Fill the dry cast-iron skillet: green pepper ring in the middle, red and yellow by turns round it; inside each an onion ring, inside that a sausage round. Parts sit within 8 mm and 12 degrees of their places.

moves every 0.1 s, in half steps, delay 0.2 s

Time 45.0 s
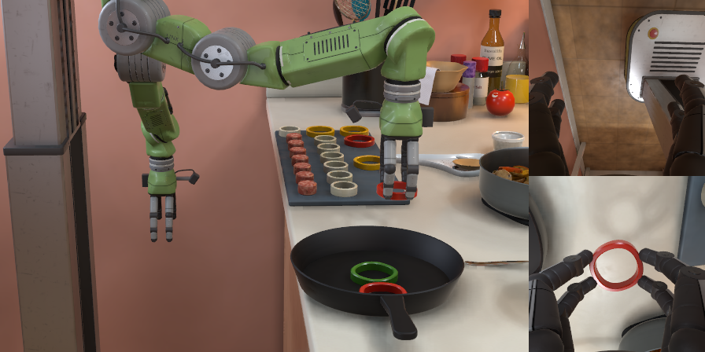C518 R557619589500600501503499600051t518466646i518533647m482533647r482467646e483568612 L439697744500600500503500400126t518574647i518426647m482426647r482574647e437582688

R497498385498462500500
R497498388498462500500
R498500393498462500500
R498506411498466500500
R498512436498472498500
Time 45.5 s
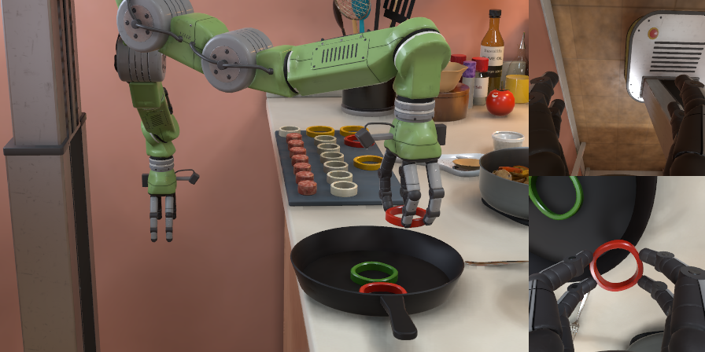C518 R556619559499600501470499595051t518466646i518533647m482533647r482467646e490566598 L439697744500600500503500400126t518574647i518426647m482426647r482574647e437582688

R498514465497482497500
R499510487
R500506500
hold
hold
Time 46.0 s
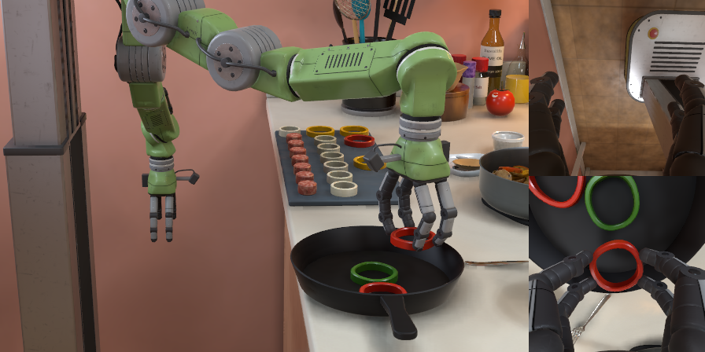C518 R556622547500600500454500589051t518466646i518533647m482533647r482467646e492564590 L439697744500600500503500400126t518574647i518426647m482426647r482574647e437582688

hold
hold
hold
R499498506
hold
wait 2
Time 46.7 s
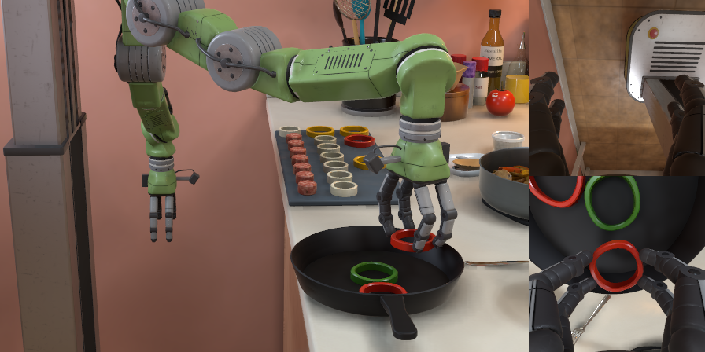C518 R556623547500600500454500589051t518466646i518533647m482533647r482467646e492564590 L439697744500600500503500400126t518574647i518426647m482426647r482574647e437582688

R496514499
R496528499
R496536501
R498532502500500500500
R498526502
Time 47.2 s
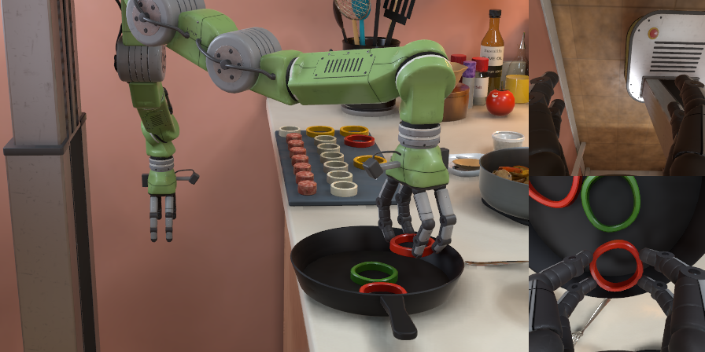C518 R556626547500600500454500589051t518466646i518533647m482533647r482467646e492565590 L439697744500600500503500400126t518574647i518426647m482426647r482574647e437582688

R498516502
R497510503500500500500
Rt500503499i499495499m499495499r499505499
R498500502t500501500i500498500m500498500r500502500
Rt500499500i500501500m500501500r500499500
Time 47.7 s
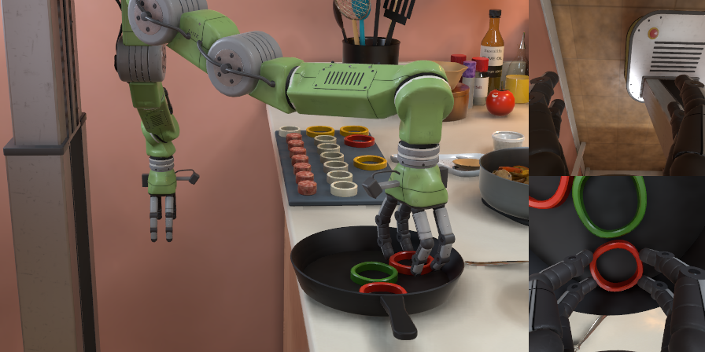C518 R556633547500600501454499589051t518466646i518533647m482533647r482467646e492566590 L439697744500600500503500400126t518574647i518426647m482426647r482574647e437582688

R498498502t500499500m500502500r500499500
Rt500498500i500502500m500502500r500498500
Rt500497500i500503500m500502500r500497500
Rt500495500i500506500m500505500r500494500
Rr500495500
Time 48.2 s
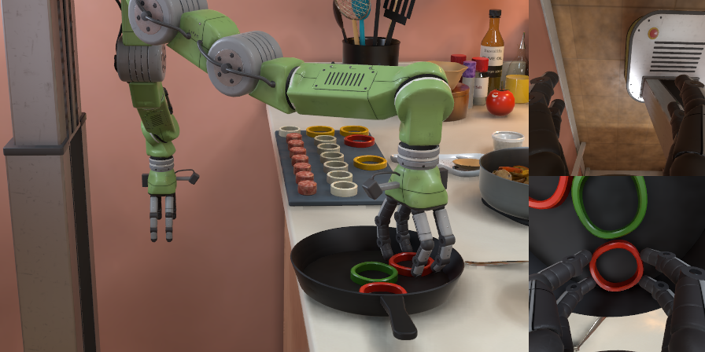C518 R556633547500600500454499589054t518464646i518535647m482535647r482465646e492566590 L439697744500600500503500400126t518574647i518426647m482426647r482574647e437582688

Rr500497500
hold
hold
hold
R498476502
R499454506
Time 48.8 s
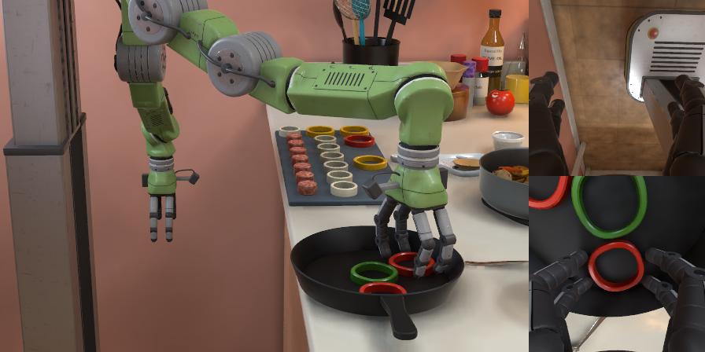C518 R556633547500600500454499589065t518460646i518540647m482540647r482460646e492566590 L439697744500600500503500400126t518574647i518426647m482426647r482574647e437582688

R498436526500498500500
R496434552500496500500
R496450583500494500500
R496472608500492500500
R497490620502492502500
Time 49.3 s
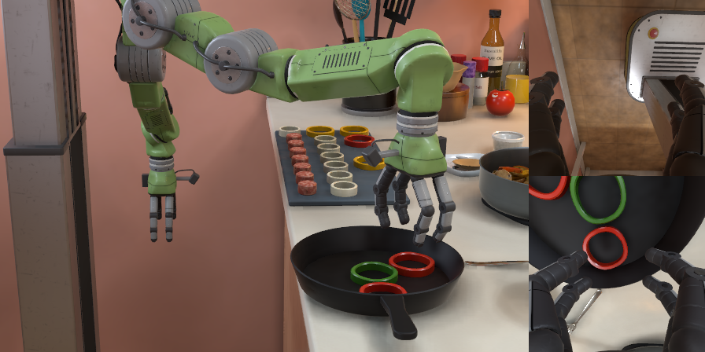C518 R556620553500600500452500588065t518460646i518540647m482540647r482460646e491565593 L439697744500600500503500400126t518574647i518426647m482426647r482574647e437582688

R497496620502492502500
R497500620502492500500
R495502620502492500500
R497500622502492500500e483516549 Le500498500
R497500622502492500500
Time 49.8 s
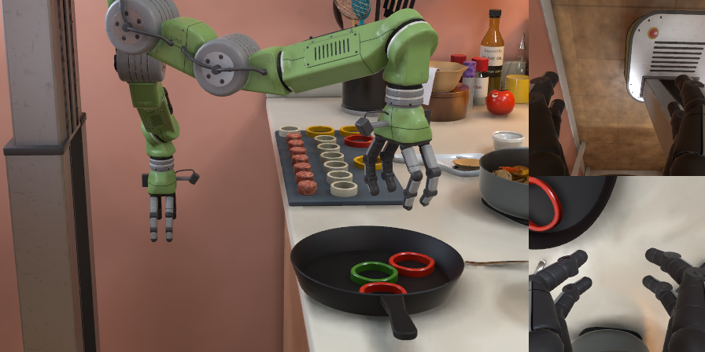C518 R556618583500600500446500584065t518460646i518540647m482540647r482460646e485570608 L439697744500600500503500400126t518574647i518426647m482426647r482574647e437582688

R497500622502492500500
R495500620502492500500
R496500618502490500500
R498498618500490500500
R498498618500492500500
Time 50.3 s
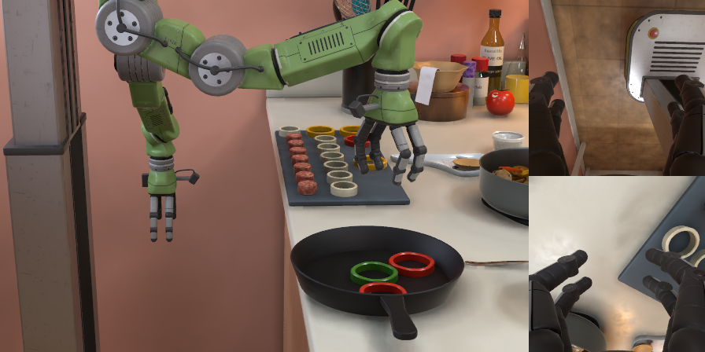C518 R555619614500600500440500580065t518460646i518540647m482540647r482460646e481572620 L439697744500600500503500400126t518574647i518426647m482426647r482574647e437582688

R496498618502492500500
R496500618502492500500
R496498618502492500500
R496498618502492500500
R496498616502492500500
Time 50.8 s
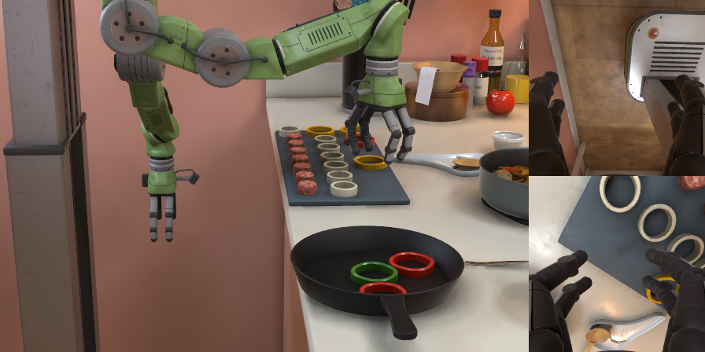C518 R555619644500600499434500575065t518460646i518540647m482540647r482460646e481571630 L439697744500600500503500400126t518574647i518426647m482426647r482574647e437582688

R496498616502492500500
R498498616502492498500
R498498618500492498500
R496500618500492498500
R496498616502492500500
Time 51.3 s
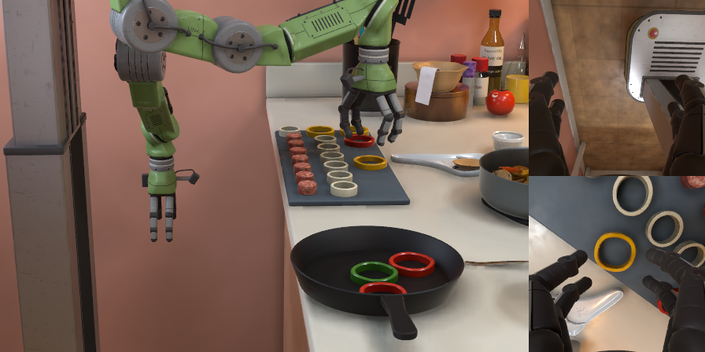C518 R555618675500600500429500570065t518460646i518540647m482540647r482460646e485567643 L439697745500600500503500400126t518574647i518426647m482426647r482574647e437582688

R497498614502490500500
R496502610502490498500
R495510602502492498500
R498518573502494498500
R499524543
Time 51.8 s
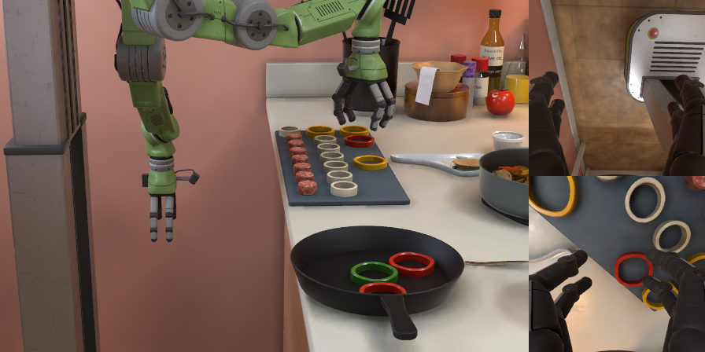C518 R554619705499600499424500564065t518460646i518540647m482540647r482460646e491560659 L439697745500600500503500400126t518574647i518426647m482426647r482574647e437582688

R498522516500498498500e504508511 Le502500500
R499512504
R498506498
hold
hold
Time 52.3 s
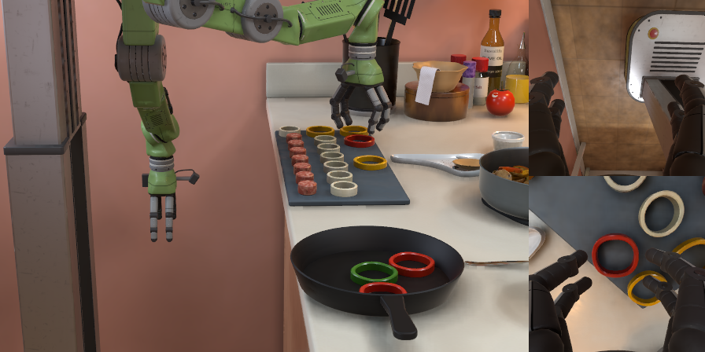C518 R554624714500600499422501563065t518460646i518540647m482540647r482460646e494557666 L439697745500600500503500400126t518574647i518426647m482426647r482574647e437582688

hold
hold
hold
R499500494
hold
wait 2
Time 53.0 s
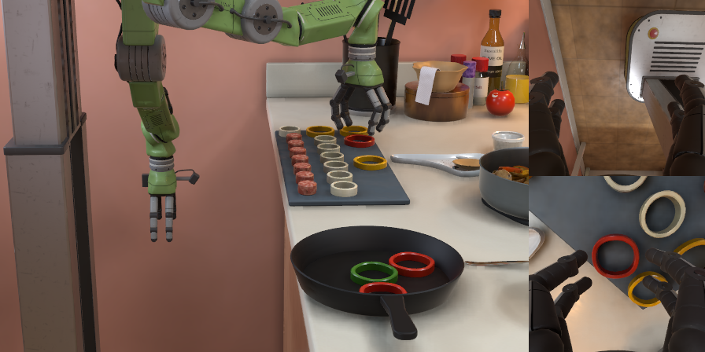C518 R554625713500600500422500563065t518460646i518540647m482540647r482460646e494558666 L439697745500600500503500400126t518574647i518426647m482426647r482574647e437582688

R497508497
R497518497
R497524497
R498520500502500500500
R497516497
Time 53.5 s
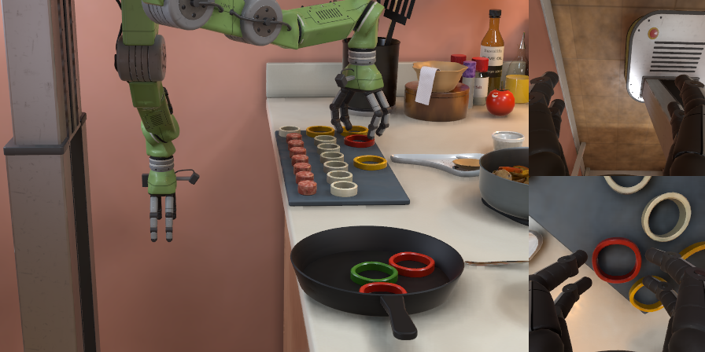C518 R554627713500600500422500563065t518460646i518540647m482540647r482460646e494559665 L439697745500600500503500400126t518574647i518426647m482426647r482574647e437582688

R498512498
hold
R498502500
hold
Rt500505500i500495500m500495500r500505500
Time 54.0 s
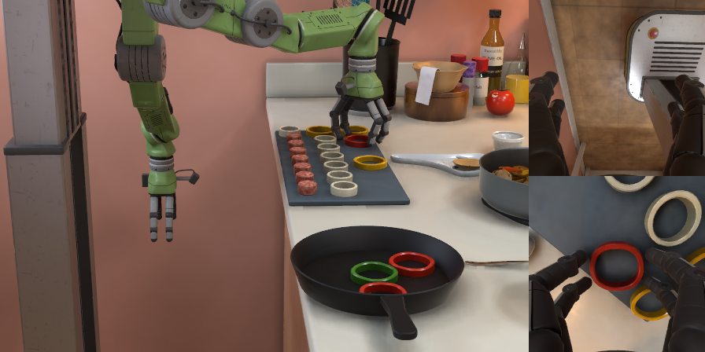C518 R554631713500600500422500563065t518460646i518540647m482540647r482460646e494560665 L439697745500600500503500400126t518574647i518426647m482426647r482574647e437582688

hold
Rt500505500i500495500m500495500r500505500
Rt500505500i500495500m500495500r500505500
Rt500505500i500495500m500495500r500505500
Rt500501500i500498500m500498500r500502500
Rt500504499i500493499m500493499r500506499
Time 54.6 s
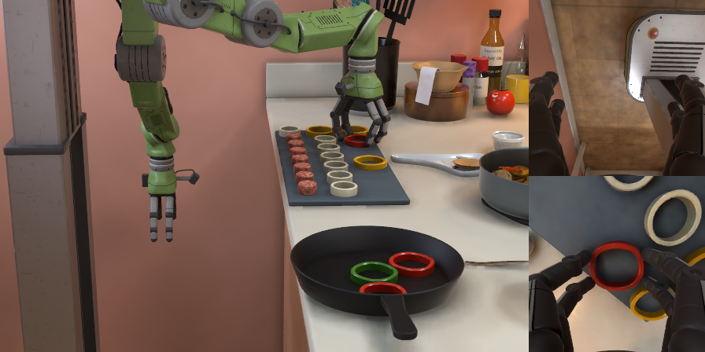C518 R554631713500600500422500563054t518466647i518535647m482535647r482465647e494560665 L439697745500600500503500400126t518574647i518426647m482426647r482574647e437582688

Rt500505499i500490498m500490498r500509498
Ri500491498m500491498
hold
Ri500493499m500493499
Rt500505499
hold
R498486498
R497466497
R494450482500502500500
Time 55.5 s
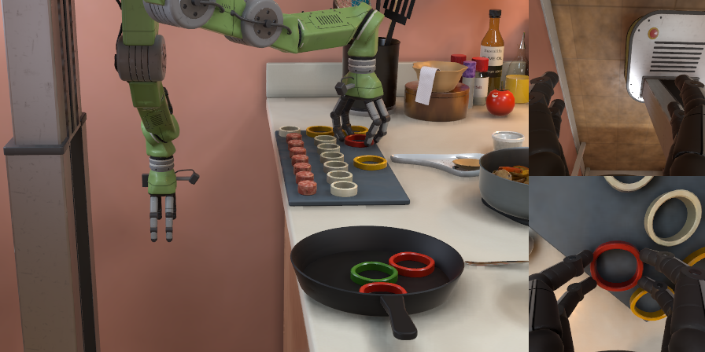C518 R554631713500600500422500563050t518467646i518533646m482533646r482467646e494560665 L439697745500600500503500400126t518574647i518426647m482426647r482574647e437582688

R490442453500508500500
R485452421500514500500
R481470395500520500500
R478490382500524502500
R478498380498526502500
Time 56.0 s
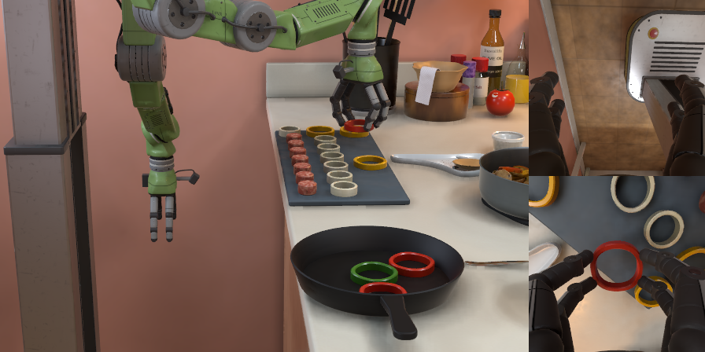C518 R553620705501600501425500567050t518467646i518533646m482533646r482467646e490562659 L439697745500600500503500400126t518574647i518426647m482426647r482574647e437582688

R480500381498526502500e463530438
R479500383498526502500e460526440
R478502382500528502500e461522444
R478500380500528502500
R478502380498526502500
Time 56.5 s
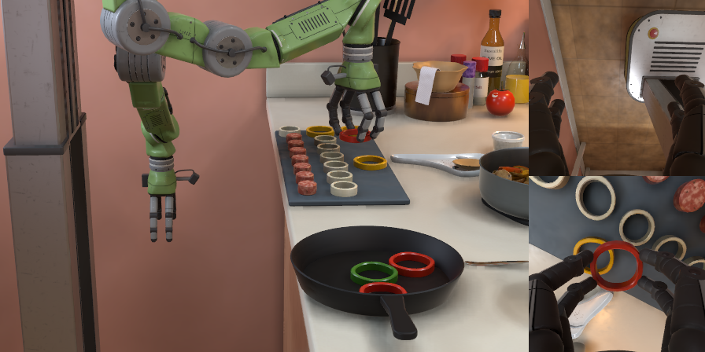C518 R548618675501600501442500581050t518467646i518533646m482533646r482467646e479570642 L439697744500600500503500400126t518574647i518426647m482426647r482574647e437582688

R479500383498526502500
R478500382498526502500
R478500382498526502500
R478500382498526500500
R479500384498526500500
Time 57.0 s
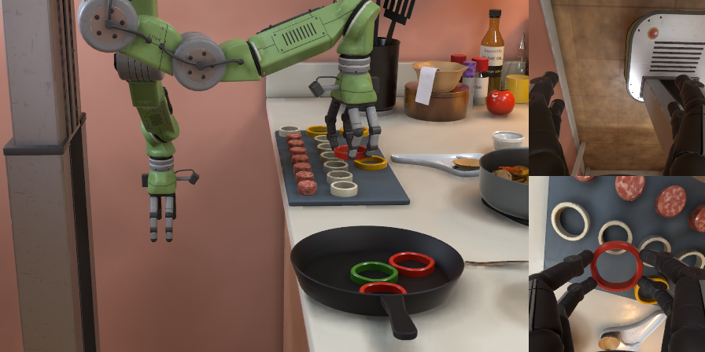C518 R542618645500600501462499593050t518467646i518533646m482533646r482467646e469573630 L439697744500600500503500400126t518574647i518426647m482426647r482574647e437582689

R479500384498526500500
R479500384498526502500
R479498383500526502500e496506474
R479498384500526500500
R479498384498526500500
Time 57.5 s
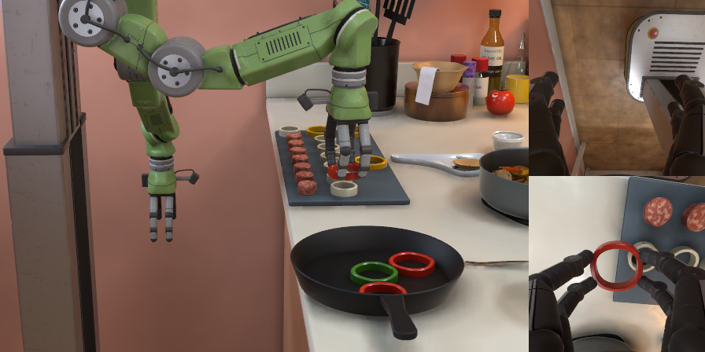C518 R537619614500600501485500599050t518467646i518533646m482533646r482467646e463574622 L439697744500600500503500400126t518574647i518426647m482426647r482574647e437582689

R479498384498526500500
R479500386498524502500
R479500386498526502500
R479498384498526500500
R479498384498526500500
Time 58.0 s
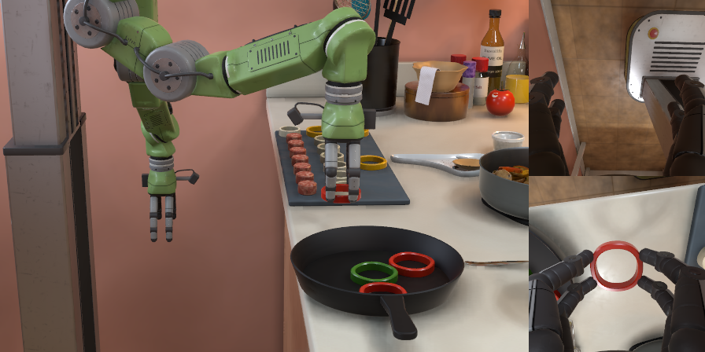C518 R532619584500600501508499600050t518467646i518533646m482533646r482467646e464574614 L439697744500600500503500400126t518574647i518426647m482426647r482574647e437582688

R481498387496526499500
R481500393496526499500
R483506410498522500500
R486512435498518502500
R492514463498512500500
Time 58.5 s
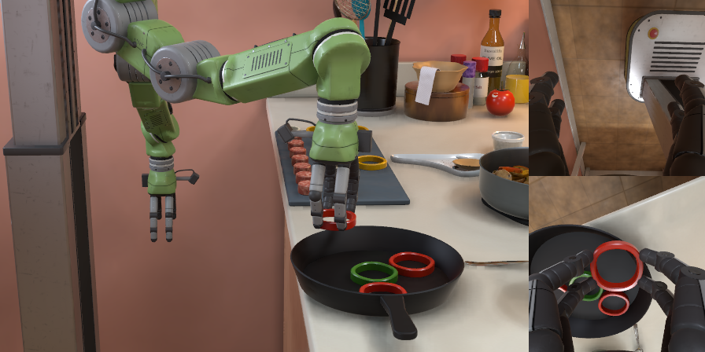C518 R527619555500600501531499595050t518467646i518533646m482533646r482467646e468572602 L439697744500600500503500400126t518574647i518426647m482426647r482574647e437582688

R497510487
R500506500
R500502502
hold
hold
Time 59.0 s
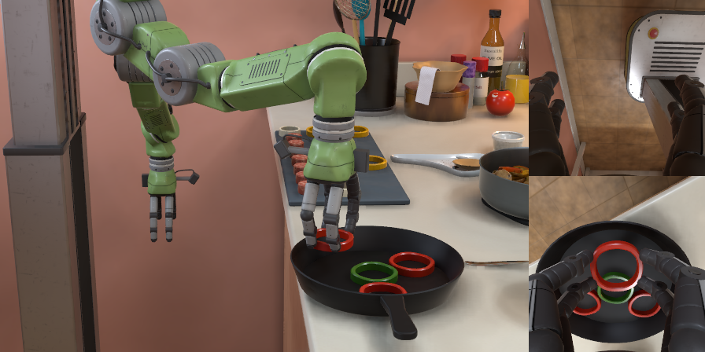C518 R525622545500600501539499592050t518467646i518533646m482533646r482467646e470572597 L439697744500600500503500400126t518574647i518426647m482426647r482574647e437582688

hold
hold
R499498504
R498498508
hold
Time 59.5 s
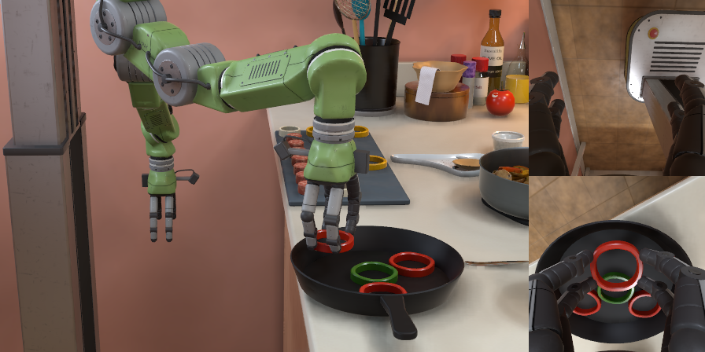C518 R525623545500600500539500592050t518467646i518533646m482533646r482467646e470572597 L439697744500600500503500400126t518574647i518426647m482426647r482574647e437582688

hold
hold
R498514502
R498530502
R495538503
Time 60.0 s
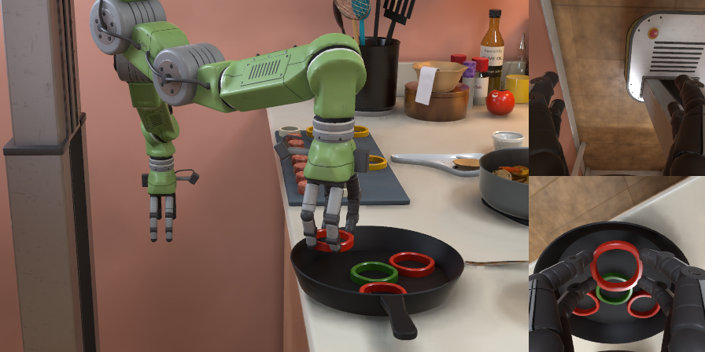C518 R525623546500600500539500592050t518467646i518533646m482533646r482467646e470572598 L439697744500600500503500400126t518574647i518426647m482426647r482574647e437582688

R498534502
R498526502498500502500
R498518502
R497510503
R499504504t500503499i500495499m500495499r500505499
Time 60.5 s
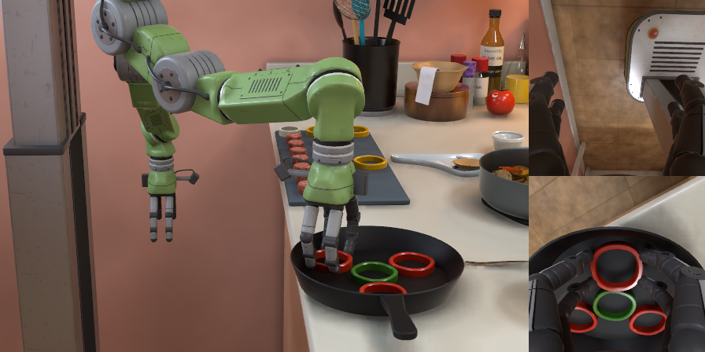C518 R525631546499600500539500592050t518467646i518533646m482533646r482467646e469575598 L439697744500600500503500400126t518574647i518426647m482426647r482574647e437582688

Rt500501500i500498500m500498500r500502500
R498498502t500499500i500501500m500501500r500499500
Rt500499500r500499500
R498498502t500498500i500502500m500502500r500498500
Rt500497500i500503500m500503500r500498500
Rt500495500i500506500m500506500r500495500
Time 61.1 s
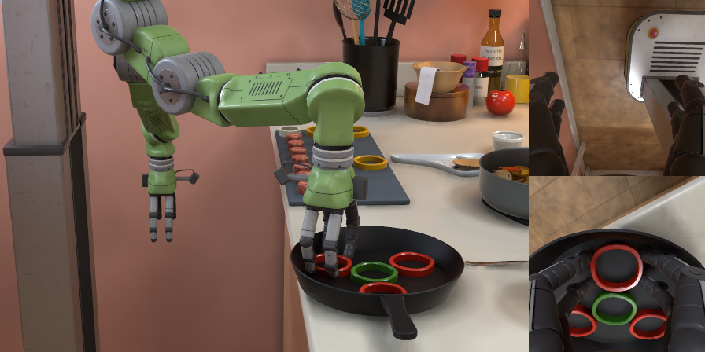C518 R525633546499600500539501592053t518465646i518534646m482535646r482465646e469576598 L439697744500600500503500400126t518574647i518426647m482426647r482574647e437582688

Rm500505500r500495500
hold
hold
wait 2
R498476502
R499454506e502494498 Le500498500
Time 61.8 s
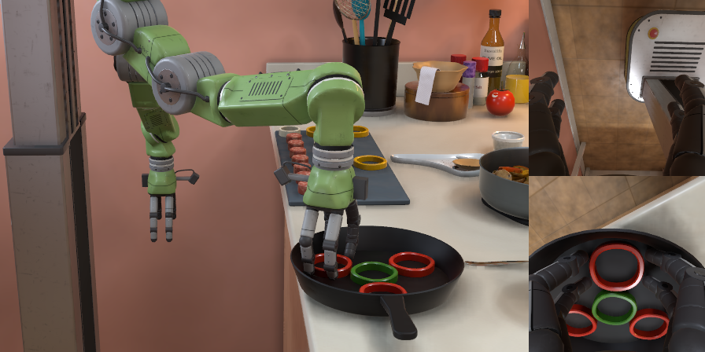C518 R525633546499600500539501592064t518460646i518540646m482540646r482460646e469576598 L439697744500600500503500400126t518574647i518426647m482426647r482574647e437582688

R504436526
R509436551
R517450580
R522474603502500500500
R525490616
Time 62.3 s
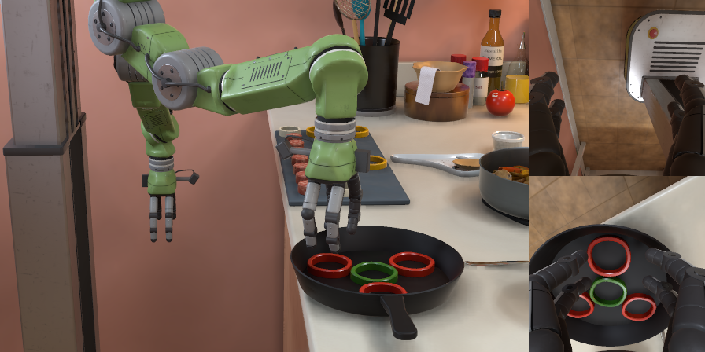C518 R526622550500600499539501592064t518460646i518540646m482540646r482460646e469574601 L439697744500600500503500400126t518574647i518426647m482426647r482574647e437582688

R527496617
R527500617
R525500616
R527500617
R527500617
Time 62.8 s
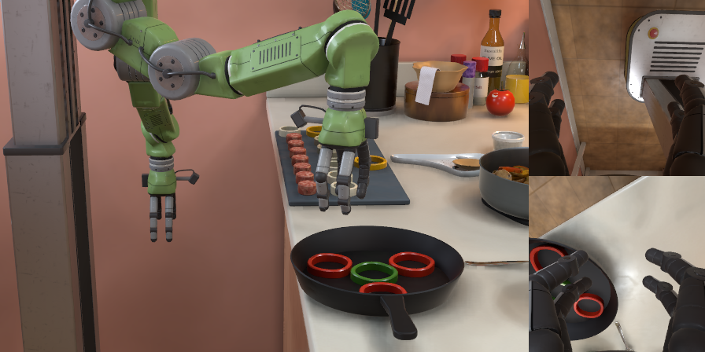C518 R533618578500600499539501592064t518460646i518540646m482540646r482460646e466572612 L439697744500600500503500400126t518574647i518426647m482426647r482574647e437582688

R525500616
R525498616
R525498616502500498500
R527500617
R525500614
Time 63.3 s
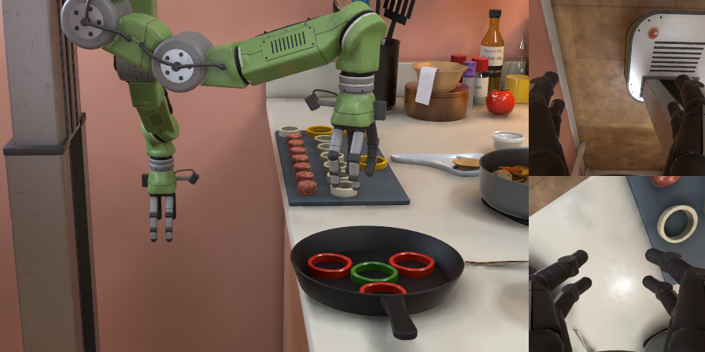C518 R540618608499600499539501592064t518460646i518540646m482540646r482460646e466571620 L439697744500600500503500400126t518574647i518426647m482426647r482574647e437582688

R525498614
R525498614
R525498614
R525498614
R526498612
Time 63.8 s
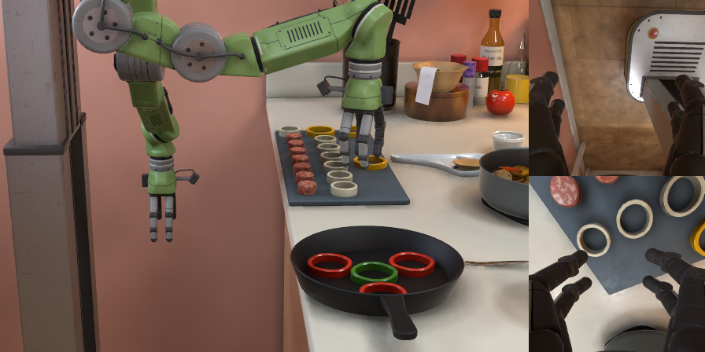C518 R547618637500600499539501592064t518460646i518540646m482540646r482460646e472568628 L439697744500600500503500400126t518574647i518426647m482426647r482574647e437582688

R525504608
R523510598
R514518573
R508524545
R502522519
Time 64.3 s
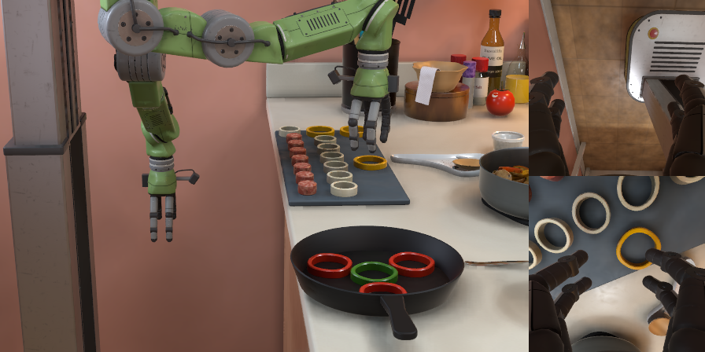C518 R554620665500600499539501592064t518460646i518540646m482540646r482460646e482563639 L439697745500600500503500400126t518574647i518426647m482426647r482574647e437582688

R499514504
R498506498e500520498 Le502500500
hold
hold
hold
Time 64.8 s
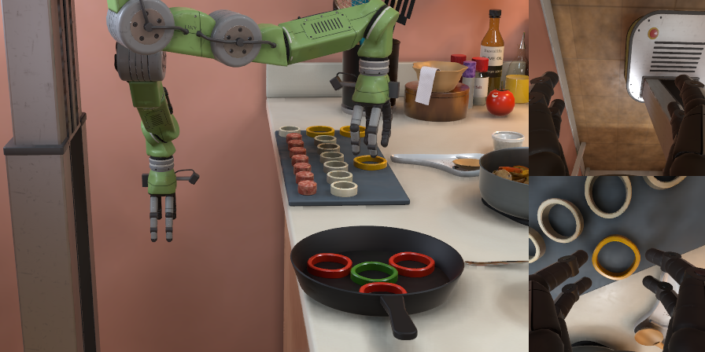C518 R555624672500600500539500592064t518460646i518540646m482540646r482460646e484565642 L439697744500600500503500400126t518574647i518426647m482426647r482574647e437582688

hold
hold
R497500497
R497500495
hold
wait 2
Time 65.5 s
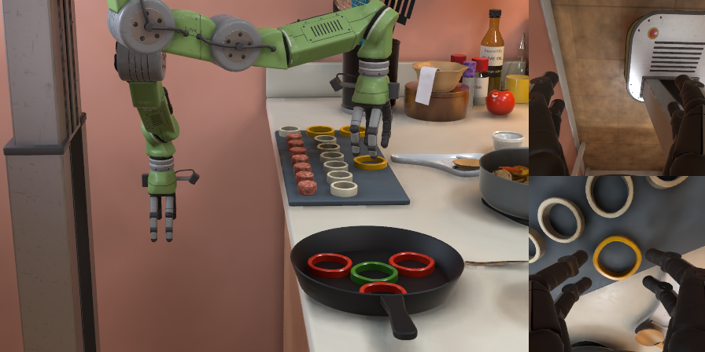C518 R555625671500600500539500592064t518460646i518540646m482540646r482460646e484566642 L439697745500600500503500400126t518574647i518426647m482426647r482574647e437582688

R500508502
R498520502
R498524502
R498522502
R498516500
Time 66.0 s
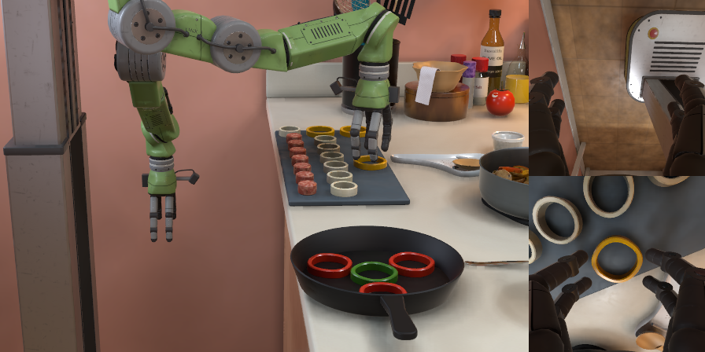C518 R555627671500600500539500592064t518460646i518540646m482540646r482460646e484567642 L439697745500600500503500400126t518574647i518426647m482426647r482574647e437582688

R496514499
R498506500
R498502500
R498500500
Rt500503500i500497500m500497500r500503500
